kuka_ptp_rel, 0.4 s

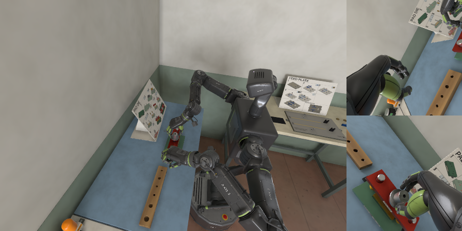R joints 106 20 -100 116 65 -73 84, 429 30 993, -1 0 -100, 95 32 -1, 39, tips 15 20 124, 24 73 125, 6 73 125, -10 41 63, -21 39 58. L joints 90 92 -67 134 76 -55 13, 422 309 1102, 43 10 -90, -79 52 -32, 24, tips 15 -27 124, 24 -66 125, 6 -67 125, -10 -41 66, -21 -39 60. Torso joints 399. Base. Camera 363 718 1758, 10 -75 -66, -98 -18 6

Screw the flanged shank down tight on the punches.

R: PTP_REL {A1 -3.81, A2 7.47, A3 1.84, A4 -5.99, A5 19.05, A6 20.06, A7 -53.61}
R: GRIP(38.7)
R: SET_ring({ring_x 0.0, ring_y -0.1, ring_z 1.2})
L: PTP_REL {A1 -0.05, A2 0.13, A3 -0.06, A4 -0.04, A5 0.05, A6 0.17, A7 -0.13}
L: GRIP(24.0)
